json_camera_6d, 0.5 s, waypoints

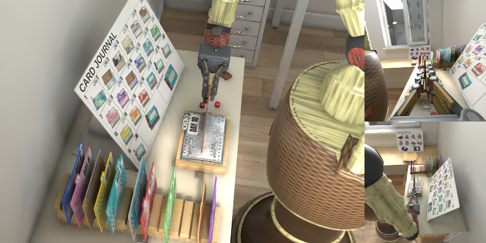R 73 -75 1336, -13 76 -64, -99 -12 6, 2. Camera 1876, 5 -64 -77
{"arm": {"position": [0.073, -0.075, 1.336], "rotation": [0.035, -0.637, -0.770, -0.991, -0.124, 0.058], "gripper": 0.002}}

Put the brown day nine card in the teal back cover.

{"arm": {"position": [0.072, -0.084, 1.325], "rotation": [-0.373, -0.605, -0.703, -0.918, 0.130, 0.374], "gripper": 0.000}}
